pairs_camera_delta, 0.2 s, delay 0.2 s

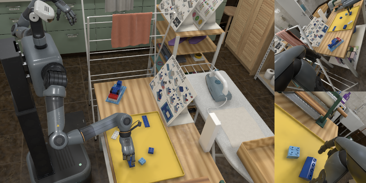R -45 363 1469, -8 73 68, 22 68 -70, 49, tips 16 2 123, 28 91 125, 6 44 75, -13 40 67. L -498 -487 1831, -7 73 68, -92 -30 24, 96, tips 17 13 122, 29 -106 123, 6 -107 125, -18 -107 121. Base. Camera 2129, 7 -73 -68

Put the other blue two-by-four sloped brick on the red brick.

R: position x=+1 y=+14 z=+14 rotation rx=+0.0 ry=-0.1 rz=+0.0 grip=+1 thumb thumb_x=-1 thumb_y=+0 thumb_z=+0 index index_x=+0 index_y=+0 index_z=+0 middle middle_x=+0 middle_y=+0 middle_z=+0 ring ring_x=+0 ring_y=+0 ring_z=+0 | L: position x=+0 y=+0 z=+0 | base forward=+0 left=+0 turn_left=+0.0
